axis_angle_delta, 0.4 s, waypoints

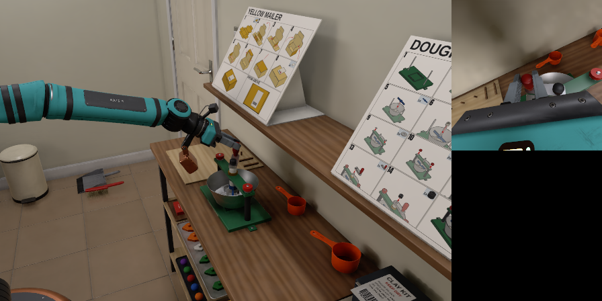R 875 138 198, 84 -14 -52, -17 -99 0, 23. Base. Camera 557 -900 722, 23 86 -45, 96 -27 -2

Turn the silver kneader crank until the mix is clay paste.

position: 2.7 -9.2 0.1; rotation: 0.14 -0.89 0.43 0.6; gripper: 1.7
base: 0.0 0.0 0.0
